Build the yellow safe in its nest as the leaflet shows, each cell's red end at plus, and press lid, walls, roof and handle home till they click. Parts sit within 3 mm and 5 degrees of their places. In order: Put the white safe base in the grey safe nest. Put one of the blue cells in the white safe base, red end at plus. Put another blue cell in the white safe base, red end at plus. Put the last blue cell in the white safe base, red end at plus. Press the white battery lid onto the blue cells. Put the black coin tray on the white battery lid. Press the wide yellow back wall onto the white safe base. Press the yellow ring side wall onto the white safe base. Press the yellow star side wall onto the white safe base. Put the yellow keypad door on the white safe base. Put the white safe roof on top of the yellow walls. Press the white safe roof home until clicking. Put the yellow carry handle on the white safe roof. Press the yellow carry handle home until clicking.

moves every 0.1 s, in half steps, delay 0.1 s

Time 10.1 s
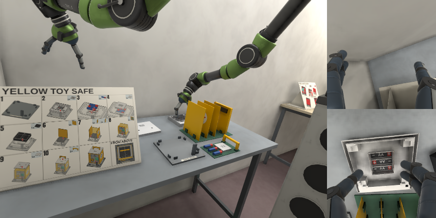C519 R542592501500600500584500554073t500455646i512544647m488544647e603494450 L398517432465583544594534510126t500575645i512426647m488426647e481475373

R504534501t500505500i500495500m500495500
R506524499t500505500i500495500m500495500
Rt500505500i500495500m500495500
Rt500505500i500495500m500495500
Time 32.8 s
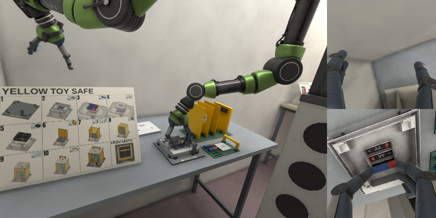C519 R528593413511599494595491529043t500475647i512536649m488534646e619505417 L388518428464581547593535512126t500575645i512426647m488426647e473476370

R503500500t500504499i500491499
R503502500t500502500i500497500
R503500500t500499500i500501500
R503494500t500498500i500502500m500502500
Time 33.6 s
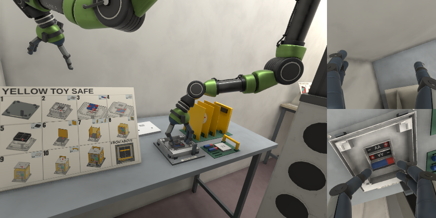C519 R529590413511599496594490533050t500471647i512539649m488537646e621505417 L388518428464581547593535512126t500575645i512426647m488426647e473476370

R546458528524386497500t500494499i500496498m500501500
R549470528524374497500m500496500
R550482526523368499500i500497499m500495500
R551490521518366498500
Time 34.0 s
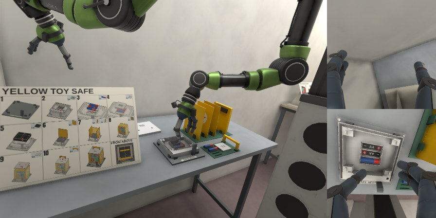C519 R535582418509598515562482577060t500462646i512538647m488540646e625504417 L388518428464581547593535512126t500575645i512426647m488426647e473476370

R552496517516366499500
R554500511514366498500t500500499
R553504505511366495500
R556508501510366493500
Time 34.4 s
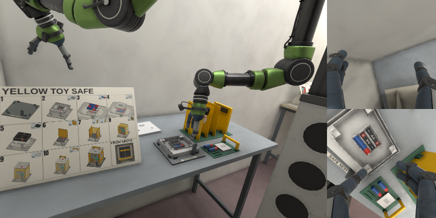C519 R543581422492596527492473596057t500463646i512536647m488536646e630504417 L388518428464581547593535512126t500575645i512426647m488426647e473476370

R557510496507366490500
R559512493505366486500
R560514491502368484500
R559514490499368480500
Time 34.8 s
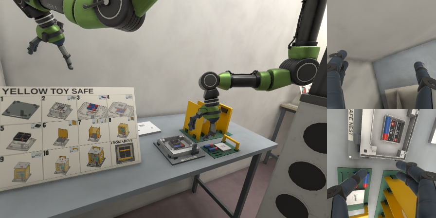C519 R553583421477596518420471553057t500463645i512536647m488536646e636503417 L388518428464581547593535512126t500575645i512426647m488426647e473476370

R561516490497368476500
R560516488494368474500
R560520488490372469500
R557526489488382465500
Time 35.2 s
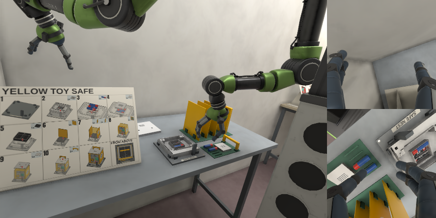C519 R563585419483599500403484482057t500463645i512536647m488536646e638503418 L388518428464581547593535512126t500575645i512426647m488426647e473476370

R546538491490410469500
R532546493493440475500
R518538496498470486500
hold
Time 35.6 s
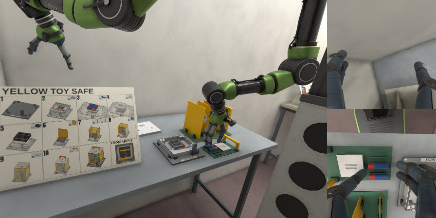C519 R570591418502600491420496440057t500463645i512536647m488536646e635504418 L388518428464581547593535512126t500575645i512426647m488426647e473476370

hold
hold
hold
hold
R502512501
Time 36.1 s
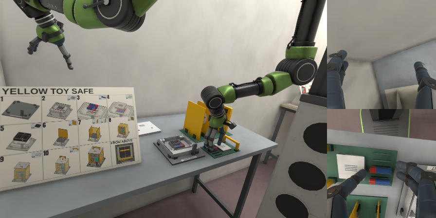C519 R571593418505599491424498436057t500463645i512536647m488536646e634504418 L388518428464581547593535512126t500575645i512426647m488426647e473476370

R502522501t500504500i500496500m500497500
R498528499t500502500i500498500m500498500
R495524497t500506499i500495499m500496499
R495516497t500500501i500500499m500499500
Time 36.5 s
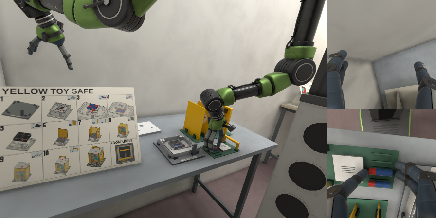C519 R570597418505599491423498436052t500465645i512534647m488534646e632504418 L388518428464581547593535512126t500575645i512426647m488426647e473476370

Ri500501500
Rt500498501
Ri500501501
R503500500
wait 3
R503502500
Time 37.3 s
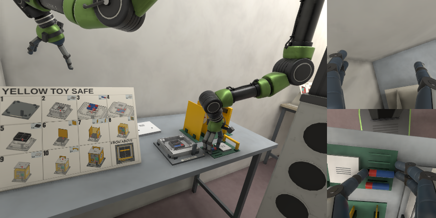C519 R570598417505599491423498436052t500465645i512534647m488534646e630504418 L388518428464581547593535512126t500575645i512426647m488426647e473476370

Rt500499499
hold
hold
Rt500499500
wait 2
Rm500494501
Rt500507502
Rm500494501
Rm500493500
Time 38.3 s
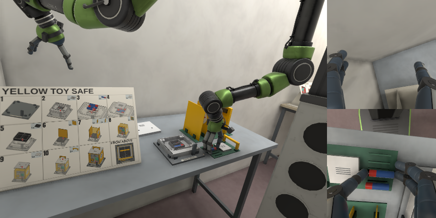C519 R570598417505599491423498436049t500466646i512534647m488530647e630504418 L388518428464581547593535512126t500575645i512426647m488426647e473476370

Rm500492500
Rm500491499
Rm500492499
hold
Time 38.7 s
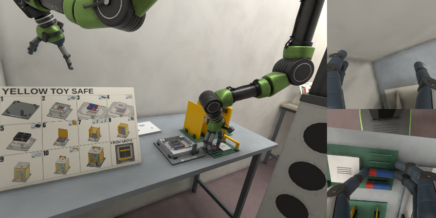C519 R570598417506599492423499436048t500467647i512534647m488529648e630504418 L388518428464581547593535512126t500575645i512426647m488426647e473476370

Rm500493499
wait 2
R501482498
R496460502498498503500
R471438509503496507500
R442432520507494510500
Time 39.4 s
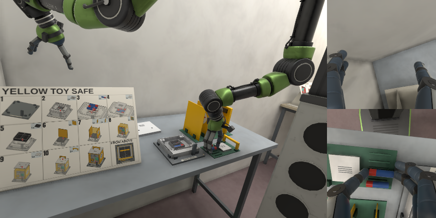C519 R570596417505599491424498435048t500467647i512534647m488530648e631504418 L388518428464581547593535512126t500575645i512426647m488426647e473476370

R403442527512494511500
R377458528510494510500
R357476521505496503500
R353488511501500496500
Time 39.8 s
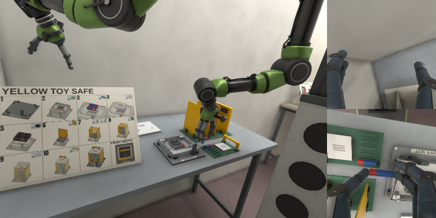C519 R556586421500600496426497433048t500467647i512534647m488530649e625504418 L388518428464581547593535512126t500575645i512426647m488426647e473476370

R358500500496506488500
R375510492494510484500
R415524491495510487500
R455532495496506492500
